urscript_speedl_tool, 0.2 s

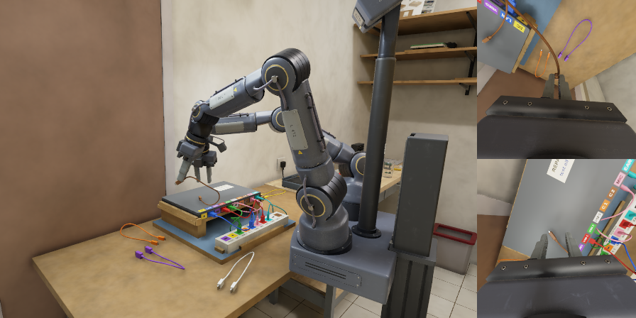R -132 337 1179, 6 97 25, 97 0 -24, 36. L -179 266 956, -36 93 7, -19 0 -98, 8. Base. Camera 543, 0 21 98, 100 -2 0

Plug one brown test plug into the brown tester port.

speedl(in_tool([0.000, 0.000, 0.000, 0.00, 0.00, 0.00]), a=5) # right
rq_move(173) # right
speedl(in_tool([-0.005, 0.155, -0.022, -0.20, 0.08, -0.55]), a=5) # left
rq_move(255) # left
set_base([0.000, 0.000, 0.00])
